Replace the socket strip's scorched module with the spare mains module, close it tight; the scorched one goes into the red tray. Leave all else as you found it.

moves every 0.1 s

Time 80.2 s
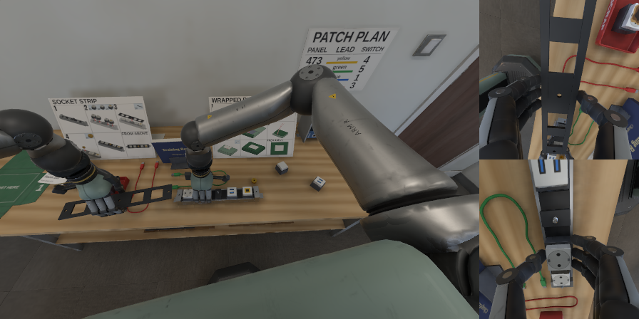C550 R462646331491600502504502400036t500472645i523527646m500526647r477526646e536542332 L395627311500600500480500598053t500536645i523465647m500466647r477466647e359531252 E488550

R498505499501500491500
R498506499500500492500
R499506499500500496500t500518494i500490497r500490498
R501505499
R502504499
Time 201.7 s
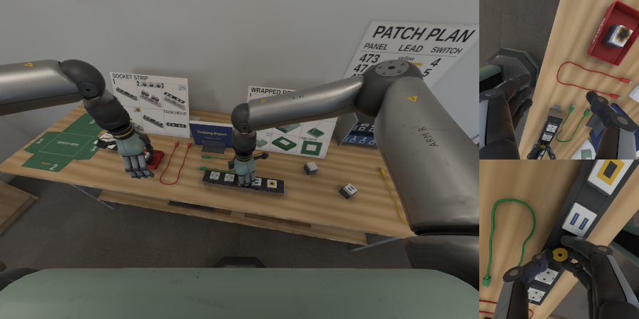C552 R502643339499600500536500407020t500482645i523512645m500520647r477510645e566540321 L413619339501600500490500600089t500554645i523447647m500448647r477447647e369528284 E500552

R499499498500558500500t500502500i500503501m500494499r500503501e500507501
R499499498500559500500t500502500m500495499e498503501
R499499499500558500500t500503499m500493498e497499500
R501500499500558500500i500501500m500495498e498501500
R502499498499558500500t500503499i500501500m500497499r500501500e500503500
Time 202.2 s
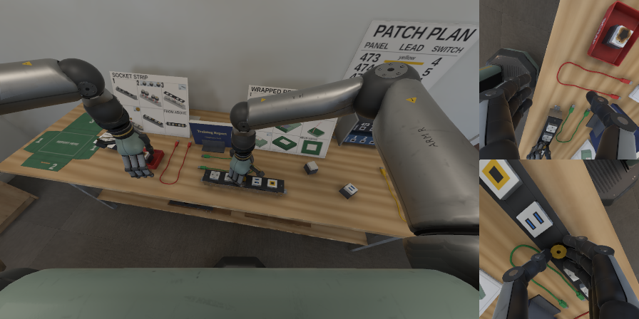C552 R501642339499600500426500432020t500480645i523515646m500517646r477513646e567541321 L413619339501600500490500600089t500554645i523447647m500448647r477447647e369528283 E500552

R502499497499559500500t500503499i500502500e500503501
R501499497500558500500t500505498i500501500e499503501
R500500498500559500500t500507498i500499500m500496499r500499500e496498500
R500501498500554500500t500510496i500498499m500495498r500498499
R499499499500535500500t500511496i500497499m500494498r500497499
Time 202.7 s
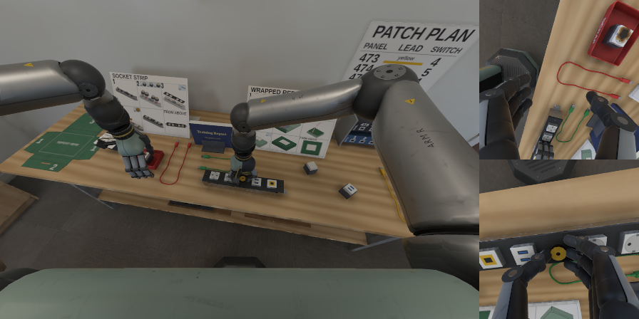C552 R502643339500600500403500523020t500479645i523516646m500517647r477514646e566542322 L413619339500600500490500600089t500554645i523447647m500448647r477447647e369528284 E500552

hold
Rt500511496i500498499m500493498
hold
R499498499500501501500t500514495i500497499m500491497r500497499
R499498499500506501500t500526488i500491497m500485495r500491497
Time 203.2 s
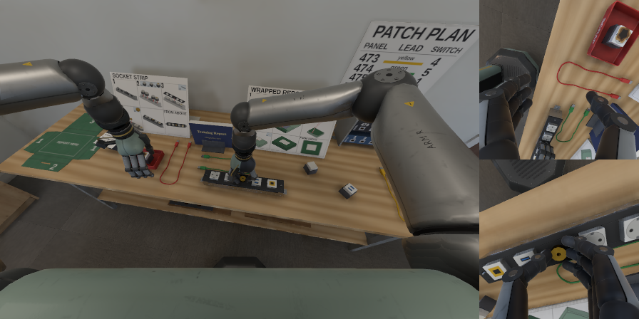C552 R502643339500600499410500544019t500481645i523512644m500518646r477510645e567543322 L413619339501600500490500600089t500554645i523447647m500448647r477447647e369528284 E500552

R498499499500512500500t500537478i500485494m500478491r500485493e495493500
R498499500501521500500t500535479r500488494e495492500
R497498500501529500500t500532482i500493497m500476490r500493497
R496498501500532501500t500527486i500500501m500478492r500500501
R496498502500534501500t500523488i500504502m500479493r500503502e499506500
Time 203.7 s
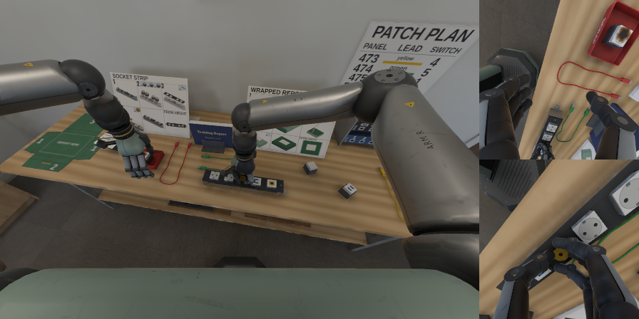C552 R502643339500600499440500580018t500484644i523500640m500520647r477498640e567543322 L413619339500600500490500600089t500554645i523447647m500448647r477447647e369528284 E500552

R496498502500539500500t500520491i500505503m500481494r500505503
R496498502500543500500t500518492i500505503m500483495r500505503e498505501
R497499503501528500500t500516493i500504502m500483495r500505502e497500501
R498499503501511500500t500515494i500503501m500482494
Rt500514494i500503501m500485495r500503501
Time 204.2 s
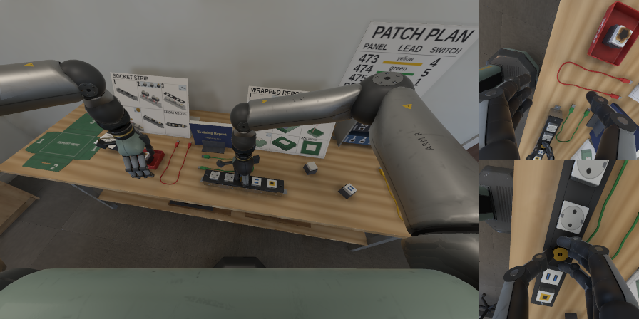C552 R502643339500600500482500598019t500483645i523506643m500520647r477504643e567545322 L413619340500600500490500600089t500554645i523447647m500448647r477447647e369528284 E500552

R498499503m500484495
Rt500511496m500488496
Rt500504499i500499500m500496499r500499500
Rt500501500m500501500
Rt500501499i500500499m500502500r500500499
Rt500501499i500501500m500502500r500501500
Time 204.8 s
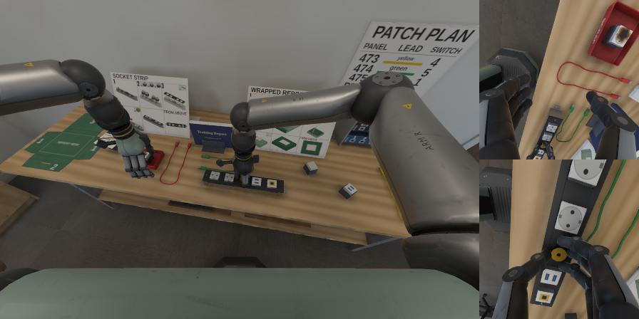C552 R502643339500600500483500599023t500479646i523507643m500520647r477505643e567545322 L413619339501600500490500600089t500554645i523447647m500448647r477447647e369528284 E500552

Ri500502500m500502500r500502500
Rt500500499i500504500m500504500r500504500
Rt500496499i500511502m500506500r500511502
Rt500492499i500516503m500508500r500517503
Rt500488499i500518503m500510500r500519503
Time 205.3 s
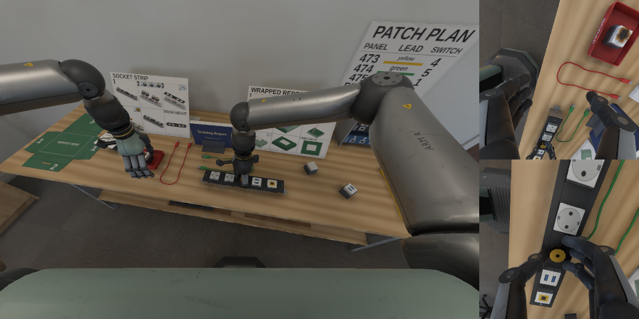C552 R502643339500600500483500599032t500475645i523514644m500525647r477512644e567545322 L413619339501600500490500600089t500554645i523447647m500448647r477447647e369528284 E500552

Rt500488500i500516502m500510500r500518502
Rt500489500i500516500m500511499r500516501
Rt500489500i500520500m500511499r500514500
Rt500489500i500523499m500512499r500513500
Rt500488500i500515500m500512500r500513500
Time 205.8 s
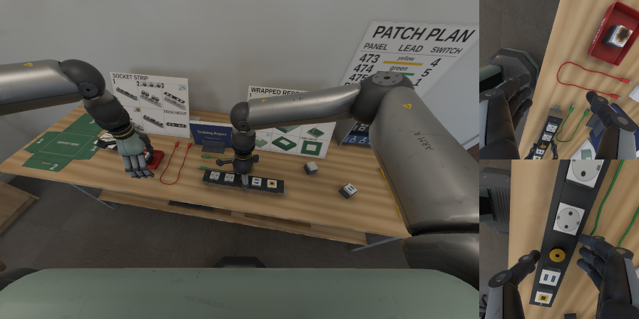C552 R502643339500600500483500599066t500458645i523542646m500542646r477539647e567545322 L413619339501600500490500600089t500554645i523447647m500448647r477447647e369528284 E500552

Rt500488500i500509500m500512500r500512500
Rt500490500i500505501m500509500r500510500
Rm500505500
Ri500502500m500501500
Rm500499500
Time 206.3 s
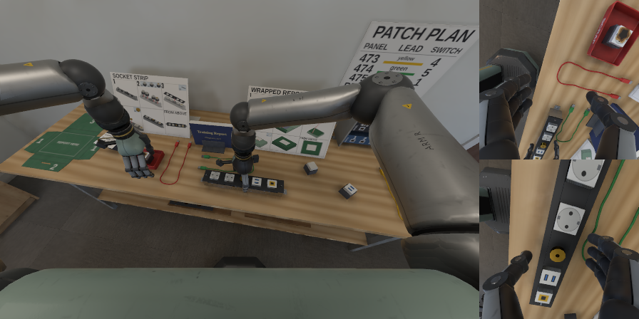C552 R502643339500600500483500599090t500446645i523553647m500554647r477552647e567545322 L413619339501600500490500600089t500554645i523447647m500448647r477447647e369528284 E500552

Rr500501500
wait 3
R501497499
R501492499
R501484499
R501472499e500474497
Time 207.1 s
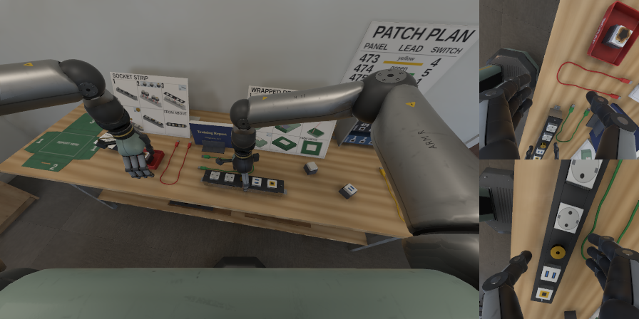C552 R502640339500600500483500599090t500445645i523553647m500553647r477553647e568543321 L413619339501600500490500600089t500554645i523447647m500448647r477447647e369528284 E500552

R503462498500498500500e502463494
R512459491500489500500e512464491
R523462483500480500500e522463487
R535471476500470500500e532465483
R543482470499462500500e539476481
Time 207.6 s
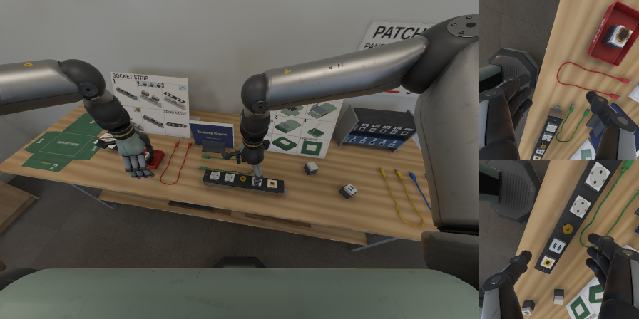C552 R510621333500600501456499590090t500445645i523553647m500553647r477553647e577523315 L413619339501600500490500600089t500554645i523447647m500448647r477447647e369528284 E500552

R545487468499459500500e542485480
R542488470499461500500e540488479
R535490474499467500500
R528492479499474499500
R520494486500482499500
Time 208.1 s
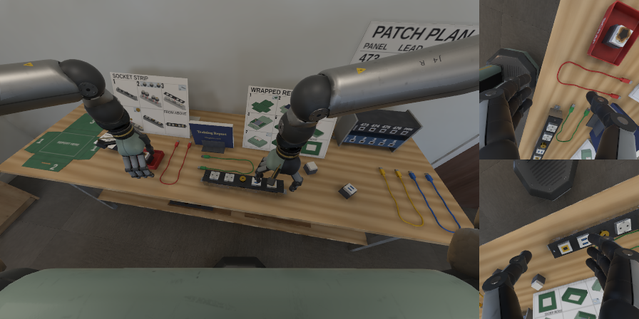C552 R530615318499600500410499544090t500445645i523553647m500553647r477553647e597516304 L413619339501600500490500600089t500554645i523447647m500448647r477447647e369528284 E500552

R512496491500489500500
R505498495
R502499498
R501500499500500499500
hold
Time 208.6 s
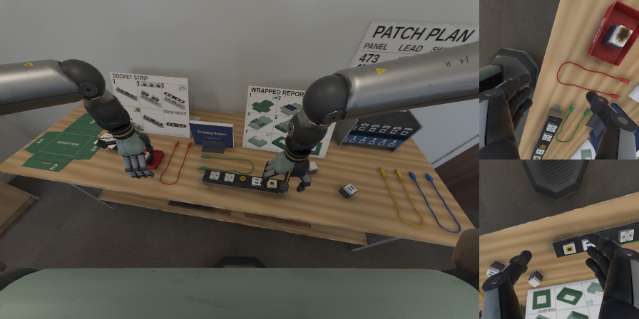C552 R533614316499600500406499535090t500445645i523553647m500553647r477553647e601516302 L413619339501600500490500600089t500554645i523447647m500448647r477447647e369528284 E500552

R500499499500500500500
hold
hold
hold
hold
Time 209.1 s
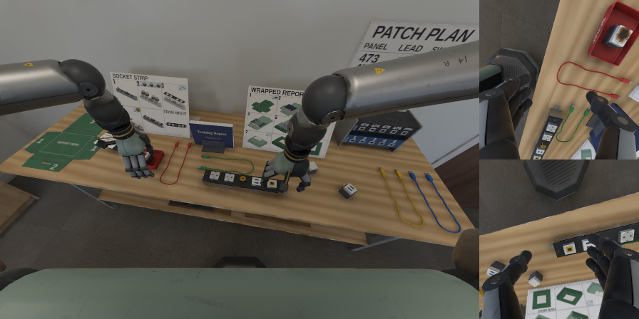C552 R533614316500600500406500535090t500445645i523553647m500553647r477553647e600516302 L413619339501600500490500600089t500554645i523447647m500448647r477447647e369528284 E500552

hold
hold
hold
hold
hold
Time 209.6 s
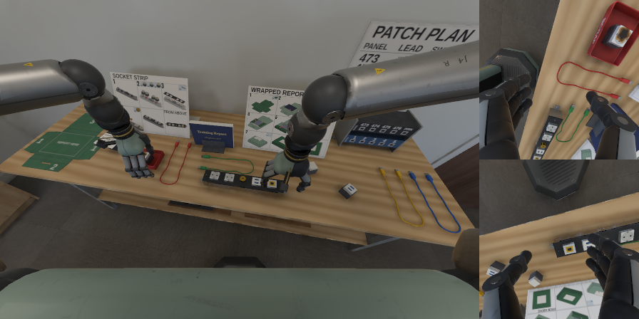C552 R533614316500600500406500535090t500445645i523553647m500553647r477553647e600516302 L413619339501600500490500600089t500554645i523447647m500448647r477447647e369528284 E500552

done
